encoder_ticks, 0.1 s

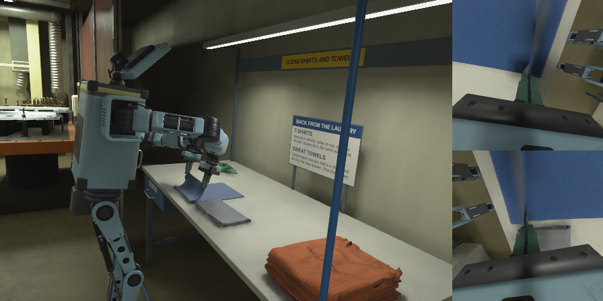R joints 93 23 -113 82 -75 74 -35, 422 -131 891, -30 1 -95, 95 0 -30, 3. L joints 58 22 -56 81 -109 102 139, 434 121 894, -29 -17 -94, -96 0 29, 3. Torso joints 517. Base. Camera -291 -1533 1404, 50 84 -20, 86 -50 6
3107,2311,758,2982,1195,2886,1645,3,2704,2302,1414,2970,802,3210,3632,3,517,0,0,2048

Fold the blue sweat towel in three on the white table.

3068,2264,767,2848,1225,2922,1562,0,2734,2251,1399,2826,799,3197,3564,0,517,0,0,2048
